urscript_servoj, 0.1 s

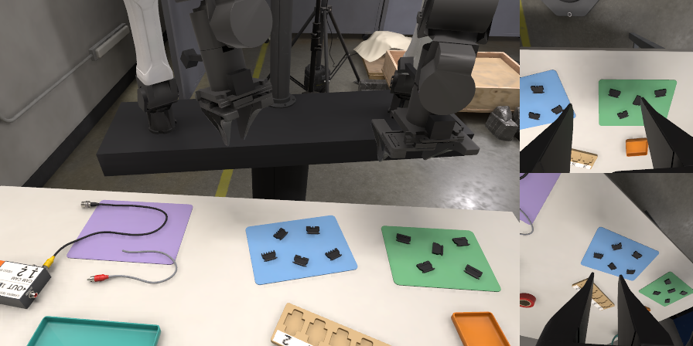R joints 32 4 97 63 88 6, 323 -123 193, 22 19 -96, -45 89 7, 27. L joints 23 16 92 70 92 21, 344 166 151, 6 1 -100, 5 100 2, 75. Camera 813 -111 513, -77 5 -64, 7 100 -1
servoj([0.5541, 0.0623, 1.6865, 1.0998, 1.5283, 0.1059]) # right
rq_move(162) # right
servoj([0.4087, 0.2757, 1.6013, 1.2179, 1.6052, 0.3605]) # left
rq_move(0) # left

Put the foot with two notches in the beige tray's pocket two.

servoj([0.6101, 0.1325, 1.6912, 0.9479, 1.4862, -0.0615]) # right
servoj([0.3300, 0.2303, 1.6190, 1.2512, 1.6020, 0.2952]) # left
